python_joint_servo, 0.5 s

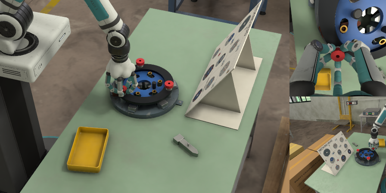R joints -8 20 133 0 26 48, 435 56 888, 1 0 -100, 76 -64 0, 28, tips 0 -22 145, 21 -6 145, 13 18 145, -13 18 145, -21 -7 145. Torso joints 698. Base. Camera 963 -1196 2108, -24 69 -68, 95 31 -2
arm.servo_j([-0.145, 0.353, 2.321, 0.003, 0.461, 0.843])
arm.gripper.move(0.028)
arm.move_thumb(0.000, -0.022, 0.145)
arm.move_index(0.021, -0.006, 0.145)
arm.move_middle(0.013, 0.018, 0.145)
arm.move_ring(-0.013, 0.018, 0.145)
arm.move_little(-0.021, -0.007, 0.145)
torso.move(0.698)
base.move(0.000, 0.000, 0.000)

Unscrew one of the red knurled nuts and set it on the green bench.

arm.servo_j([-0.143, 0.351, 2.319, 0.011, 0.469, -0.200])
arm.gripper.move(0.013)
arm.move_thumb(0.000, -0.015, 0.142)
arm.move_index(0.010, -0.004, 0.140)
arm.move_middle(0.006, 0.008, 0.139)
arm.move_ring(-0.006, 0.009, 0.139)
arm.move_little(-0.010, -0.003, 0.139)
